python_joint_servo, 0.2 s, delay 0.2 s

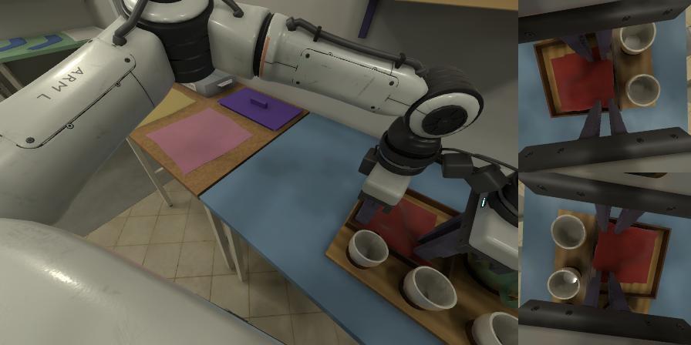R joints 108 52 -103 123 94 -81 -3, 402 -195 822, 12 3 -99, 95 -29 11, 16. L joints 108 0 -104 86 105 -73 -25, 434 -87 820, 8 -9 -99, -95 29 -11, 17. Torso joints 219. Base. Camera 143 32 1186, 62 27 -74, 41 -91 0
right.servo_j([1.879, 0.911, -1.798, 2.150, 1.634, -1.420, -0.054])
right.gripper.move(0.016)
left.servo_j([1.877, 0.006, -1.814, 1.493, 1.828, -1.268, -0.434])
left.gripper.move(0.017)
torso.move(0.219)
base.move(0.000, 0.000, 0.000)

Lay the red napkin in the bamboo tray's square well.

right.servo_j([2.036, 0.928, -1.694, 2.154, 1.835, -1.575, -0.062])
right.gripper.move(0.029)
left.servo_j([2.008, 0.079, -1.719, 1.532, 1.944, -1.398, -0.458])
left.gripper.move(0.026)
torso.move(0.218)
